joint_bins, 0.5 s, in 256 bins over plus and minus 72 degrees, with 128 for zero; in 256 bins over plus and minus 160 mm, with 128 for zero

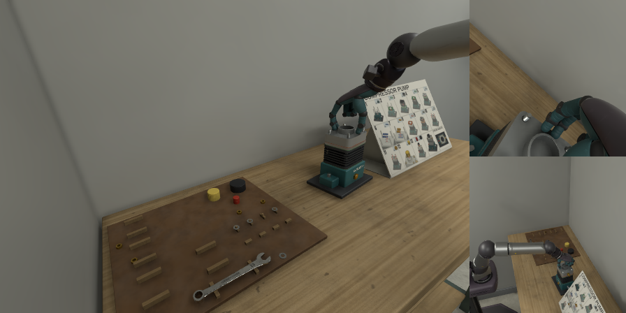R joints 62 38 59 78 -22 45 -16, 618 -186 190, 0 0 -100, 99 12 0, 57, tips 15 11 124, 24 83 125, 6 83 125, -10 40 65, -22 40 58. Torso joints 595. Base. Camera 183 429 417, 82 -42 -40, -48 -87 -9

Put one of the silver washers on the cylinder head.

128 126 129 125 129 132 128 149 128 128 128 128 128 128 128 128 128 128 128 128 128 127 130 128 128 128 128
